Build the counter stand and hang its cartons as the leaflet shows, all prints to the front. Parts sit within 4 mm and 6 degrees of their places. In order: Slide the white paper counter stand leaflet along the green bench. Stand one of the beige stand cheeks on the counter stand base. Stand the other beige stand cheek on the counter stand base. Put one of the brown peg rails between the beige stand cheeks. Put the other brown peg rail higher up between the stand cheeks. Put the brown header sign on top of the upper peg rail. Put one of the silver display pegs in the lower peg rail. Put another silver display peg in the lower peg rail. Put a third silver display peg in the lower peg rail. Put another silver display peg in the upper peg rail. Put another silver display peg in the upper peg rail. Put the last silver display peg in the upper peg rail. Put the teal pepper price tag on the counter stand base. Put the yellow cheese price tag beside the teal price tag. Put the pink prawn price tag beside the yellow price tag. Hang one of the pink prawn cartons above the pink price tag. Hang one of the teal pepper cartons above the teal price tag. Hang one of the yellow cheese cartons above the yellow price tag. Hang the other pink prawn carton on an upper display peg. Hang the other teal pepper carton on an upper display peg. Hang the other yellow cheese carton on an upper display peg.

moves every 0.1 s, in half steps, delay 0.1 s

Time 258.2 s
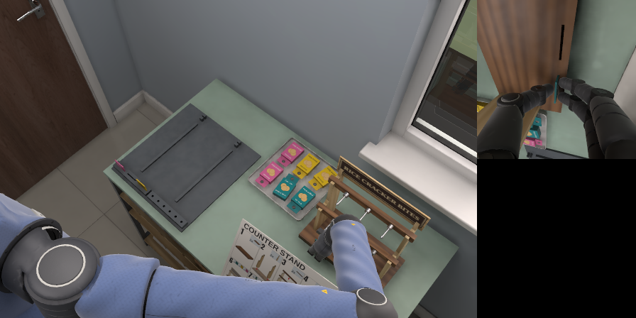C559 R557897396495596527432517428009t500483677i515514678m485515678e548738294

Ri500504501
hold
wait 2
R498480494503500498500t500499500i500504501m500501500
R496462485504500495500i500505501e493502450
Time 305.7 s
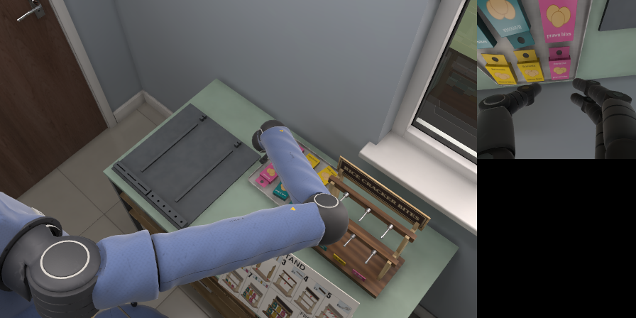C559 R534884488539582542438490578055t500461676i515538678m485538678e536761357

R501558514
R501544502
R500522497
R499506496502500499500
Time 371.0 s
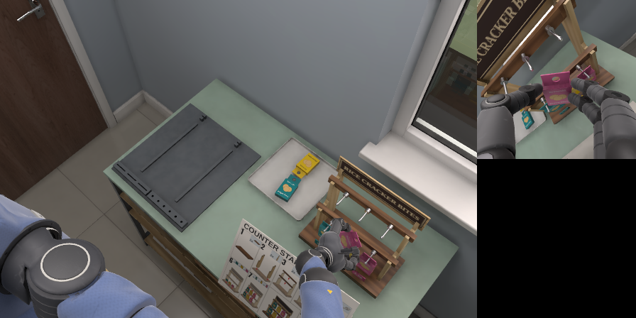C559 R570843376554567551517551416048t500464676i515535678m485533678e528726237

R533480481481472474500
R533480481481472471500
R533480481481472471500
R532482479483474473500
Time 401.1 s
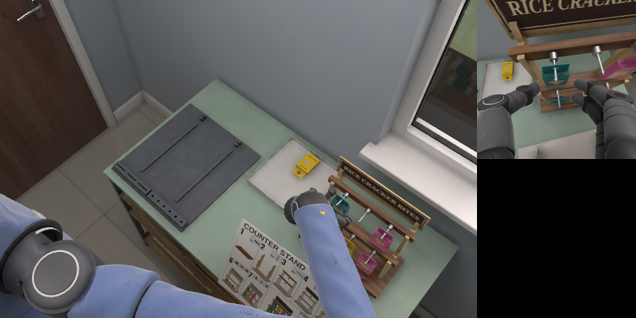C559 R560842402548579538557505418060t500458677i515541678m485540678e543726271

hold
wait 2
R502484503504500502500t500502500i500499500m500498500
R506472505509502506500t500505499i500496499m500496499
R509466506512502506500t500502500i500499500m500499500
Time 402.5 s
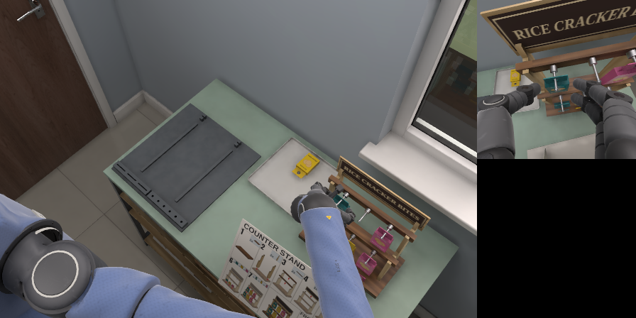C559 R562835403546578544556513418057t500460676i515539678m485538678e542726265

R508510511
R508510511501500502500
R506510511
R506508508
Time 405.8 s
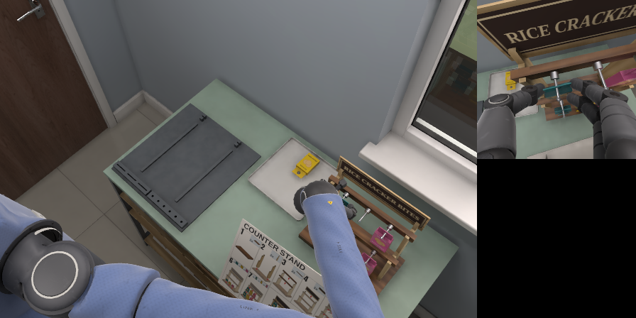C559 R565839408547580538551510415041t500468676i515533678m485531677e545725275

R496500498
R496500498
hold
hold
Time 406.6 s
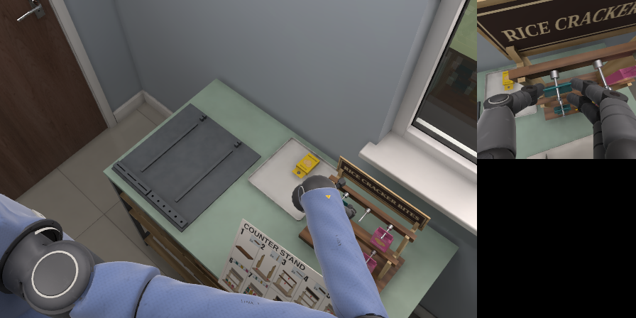C559 R565839408548580536550508414042t500467676i515533678m485531677e546724278

Rt500496500i500504500m500505500
Rt500494500i500505500m500506500
hold
Ri500502500
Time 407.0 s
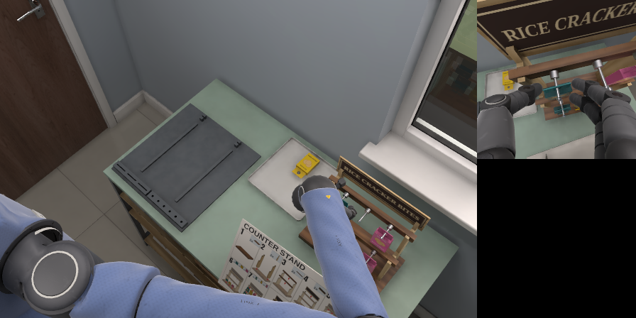C559 R565839408548580536550508414053t500462676i515538678m485536678e546724278

Rm500502500
Rt500499500
R494492495
R486486488
R480480483
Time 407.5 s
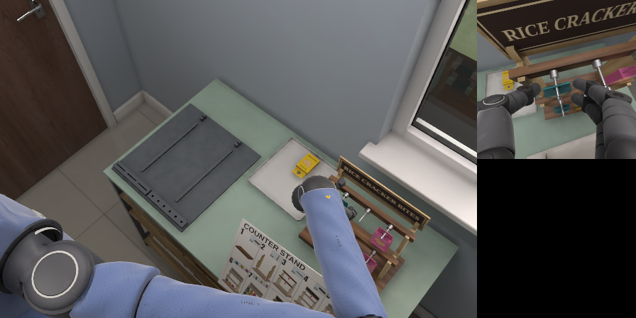C559 R565839407548580535550508414056t500460676i515539678m485539678e545724278

R480480483
R485484486
hold
hold
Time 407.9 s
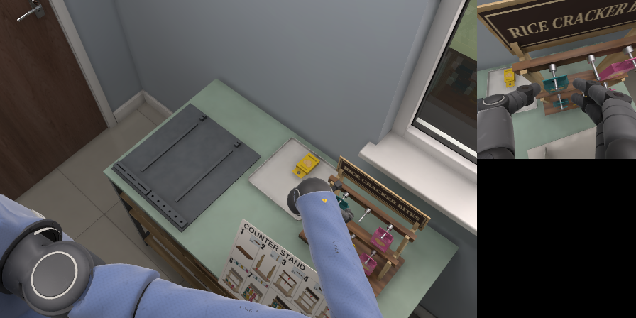C559 R561836404548580536550508414057t500460676i515539678m485539678e544724274

hold
R497496500
hold
R498494497
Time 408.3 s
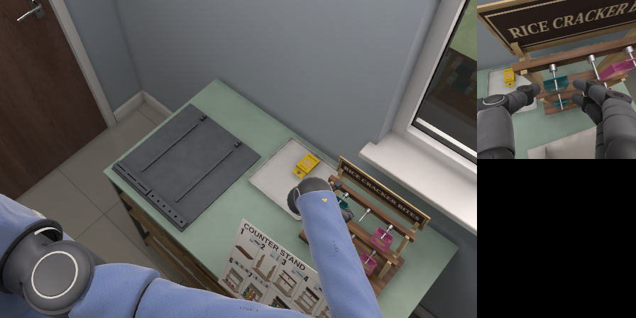C559 R562836404548580536550508414057t500460676i515539678m485539678e544724274

hold
hold
hold
R492478496t500499500i500501500
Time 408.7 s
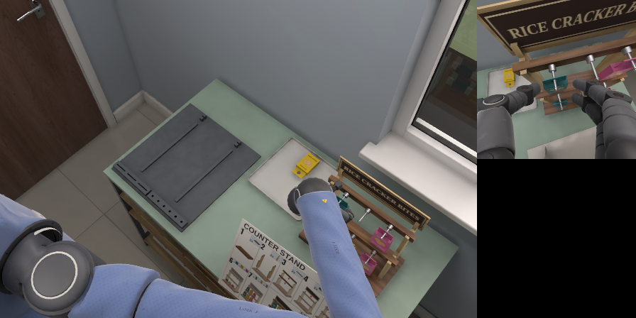C559 R562836404548580536550508414057t500460676i515539678m485539678e544724274

R484458492500502500500
R471448491505510504500
R460456497510518510500
R458480511515528514500e507488522
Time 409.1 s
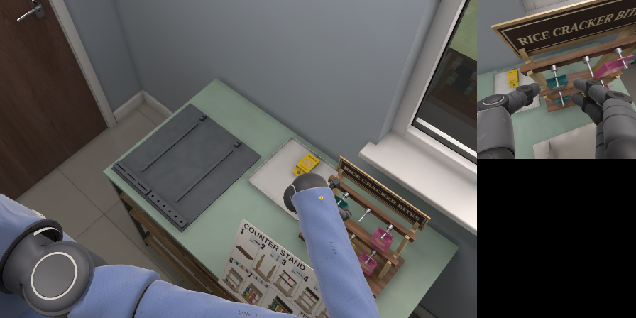C559 R558828403548580536546512412058t500459676i515539678m485539678e544723272

R458506521516534515500e511492544
R460520527517534517500e512498546
R462524526519534519500e509504538
R467522527520536517500
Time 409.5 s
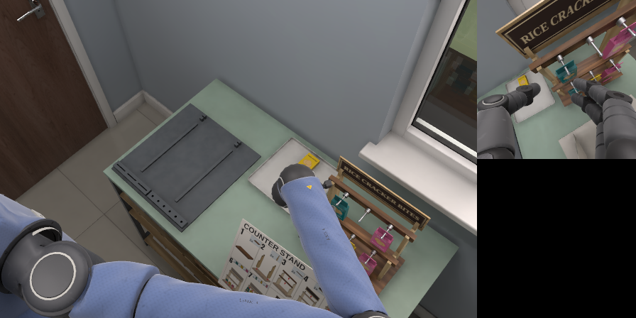C559 R550830407547581535522528407058t500459676i515539678m485539678e546721279

R473520527518536517500
R478524531518534517500
R483526535518534517500
R489526536519536516500
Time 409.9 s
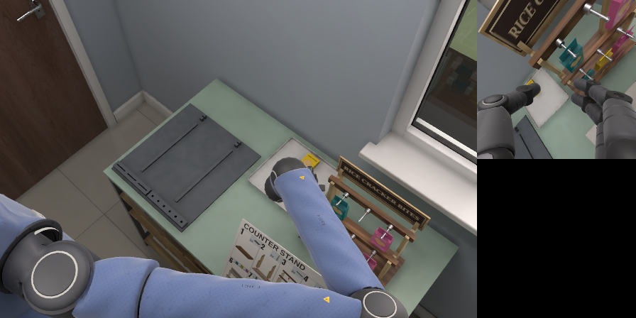C559 R546836414545582535494542410058t500459676i515539678m485539678e548723290

R493524538518536517500
R496526538518536517500
R497526540518536517500e504514542
R500526540518536517500e505512541
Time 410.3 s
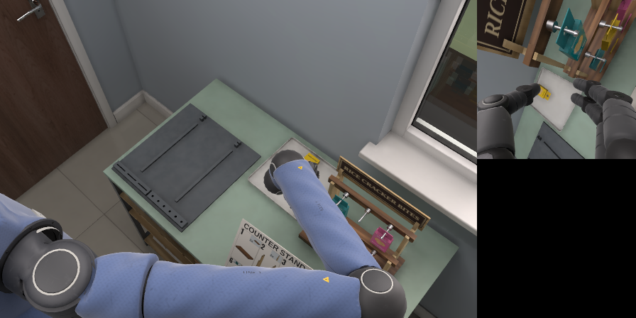C559 R545842422544583534465551421058t500459676i515539678m485539678e549725300

R500526540518536517500e501518539
R500528540519534516500e499520533
R503526540519536516500
R500526540518536517500
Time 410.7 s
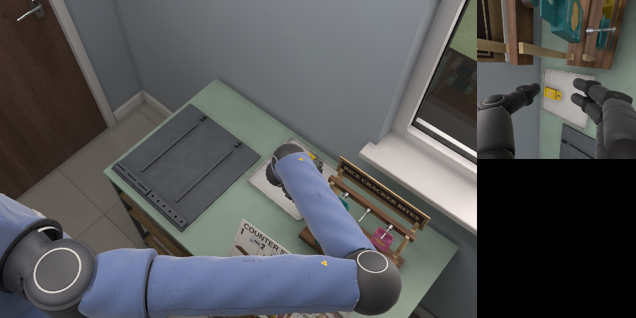C559 R546849431543584534440554441058t500459676i515539678m485539678e549728310

R500528540518536517500
R500526540517534517500
R501526539518534517500
R500526540519536516500
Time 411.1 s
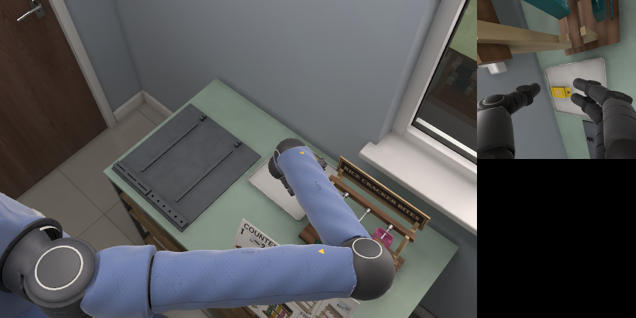C559 R547855439541585533421551466058t500459676i515539678m485539678e549733318

R500528540519536516500
R500528540519536516500e494528532
R500528540518536517500e495526531
R500526540517534517500e493528530
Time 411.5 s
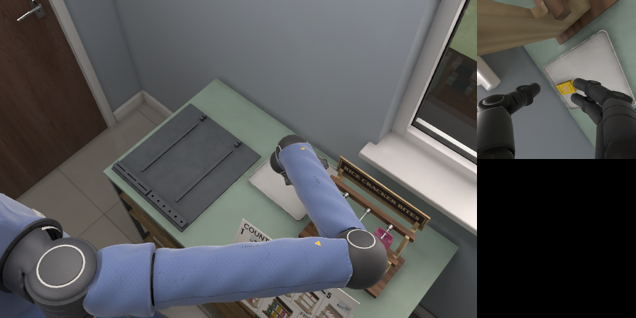C559 R548862448540585534410544496058t500459676i515539678m485539678e548739325

R500526540518534517500
R501526539519536516500
R500526540519536516500
R499528538518536517500
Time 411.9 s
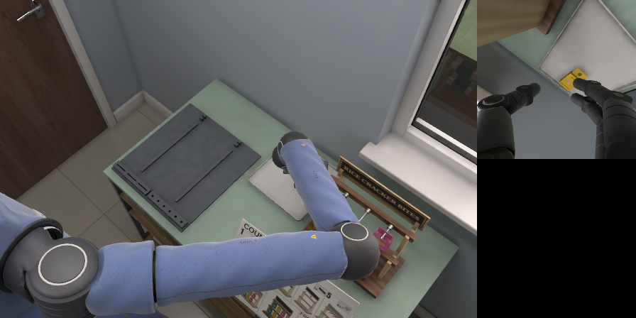C559 R549868457538585535408531525058t500459676i515539678m485539678e546745331

R498528541518536517500
R498526541518536517500
R497528540518536517500e487534527
R495526541518536517500
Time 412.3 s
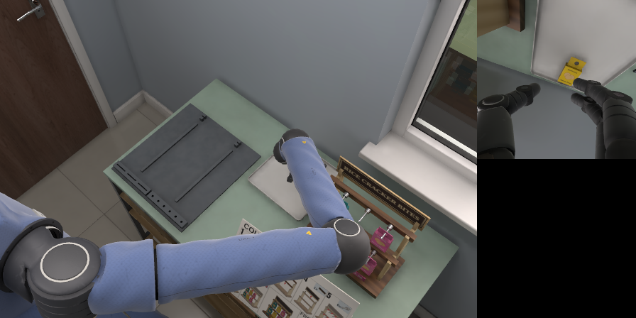C559 R549875466537586536416514552058t500459676i515539678m485539678e544753337

R494528539516536515500
R491528539516536515500
R492532536516534515500
R493546530514528515500
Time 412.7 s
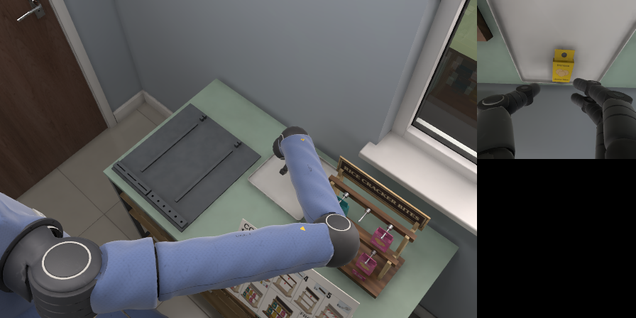C559 R549882474536586536432498573058t500459676i515539678m485539678e541761344

R494560522510520510500e477544527
R494560512505510504500
R495542504503504500500
R496522498
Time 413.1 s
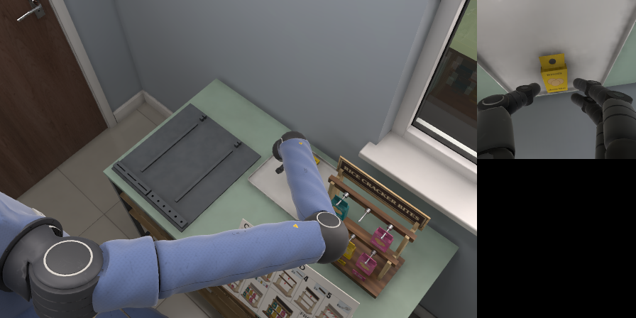C559 R548894478535586536442489581058t500459676i515539678m485539678e537769349

hold
hold
R499508496
R501518494501498502500
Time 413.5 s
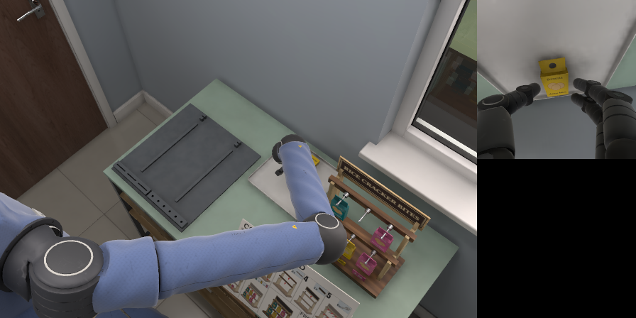C559 R548896478535586537442489581058t500459676i515539678m485539678e536771349

R501522494
R499516496
R497514500
R497512500
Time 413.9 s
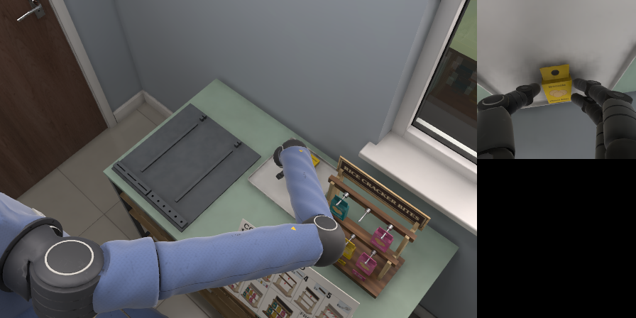C559 R548901477534586538442488580058t500459676i515539678m485539678e535773349

R497506500
hold
Rm500501501
hold
Rt500503500i500496500m500496500
Rt500504501i500495500m500495500
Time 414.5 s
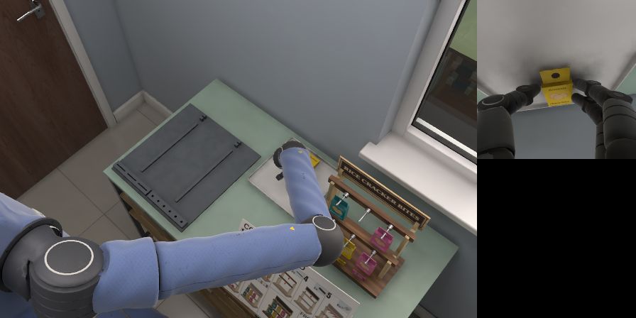C559 R548902477534586537442488580058t500459676i515539678m485540678e535774349

Ri500495500m500495500
Rt500505500i500496500m500496500
Rt500502499i500498499m500499499
Rt500502499
Rt500504499i500496499m500498499
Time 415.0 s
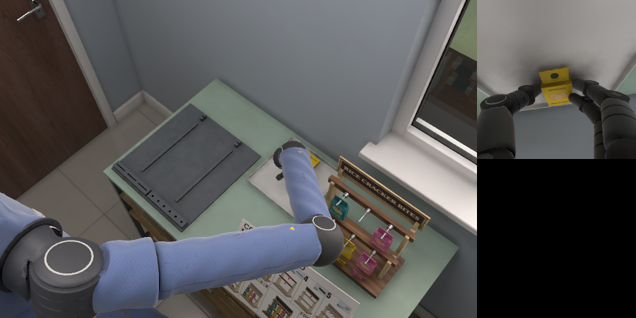C559 R549902477534586537442488581051t500462677i515536678m485534678e535774349

Rm500498500
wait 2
R497478500t500507499i500495499m500496499
R498454497499498498500t500510498i500492499m500494499e511476494
R499428488497490492500m500494499e520458487
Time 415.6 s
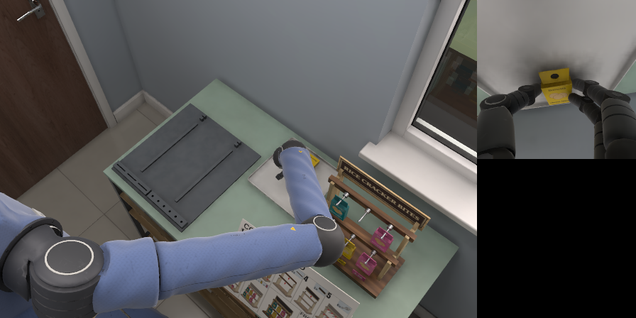C559 R548900477534586538442488580049t500463676i515536678m485534678e535774349

R495418476492480489500i500491499e525448479
R494426465488472484500m500494499
R495440459486468481500
R496450458483464478500
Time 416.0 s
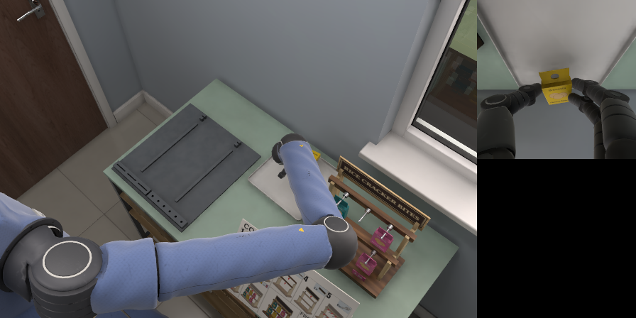C559 R548885472537585538429499571048t500464676i515535678m485533678e540763344

R496448458483464478500
R495450456482464479500
R495450456482464479500
R496448458485464479500e513456470
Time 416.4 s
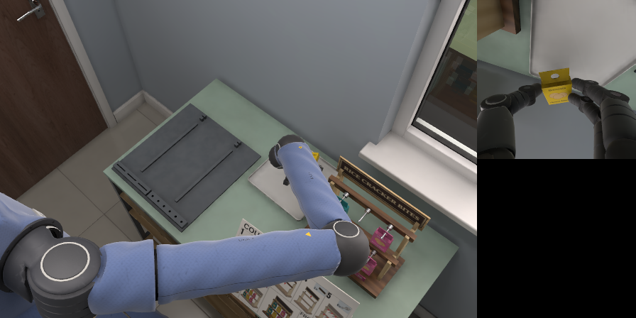C559 R547875463540584538415519548048t500464676i515535678m485533678e544754337

R493448458485464479500
R493448458485464479500
R495450456483464478500
R495450456483464478500
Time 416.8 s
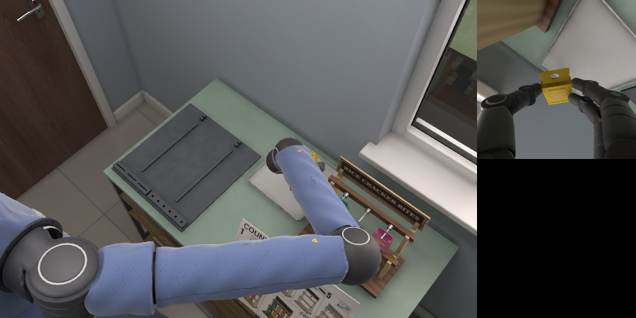C559 R547865454543581539410537521048t500464676i515535678m485533678e547745329

R496448458485464479500
R493450458485466479500
R495450456485466479500e508462454
R495450459483464478500
